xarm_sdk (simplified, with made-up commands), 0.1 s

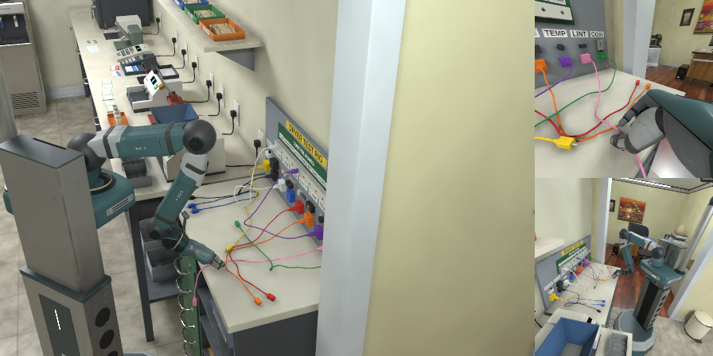R 251 -314 844, 62 -17 -76, -26 -97 0, 10, tips 15 29 125, 15 64 126, 6 44 74. Base. Camera -946 -1194 2007, 75 44 -50, 50 -86 0
arm.set_servo_cartesian([251.1, -314.1, 843.7, 180.0, -40.2, -14.9])
arm.set_gripper_position(86)
arm.move_thumb(15.3, 29.3, 124.6)
arm.move_index(15.2, 64.3, 125.7)
arm.move_middle(6.2, 43.7, 73.8)
base.move(0.0, 0.0, 0.0)

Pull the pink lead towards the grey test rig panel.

arm.set_servo_cartesian([251.1, -314.2, 839.6, 180.0, -40.1, -14.9])
arm.set_gripper_position(82)
arm.move_thumb(15.1, 29.8, 124.6)
arm.move_index(15.0, 64.1, 125.7)
arm.move_middle(6.1, 43.8, 74.0)
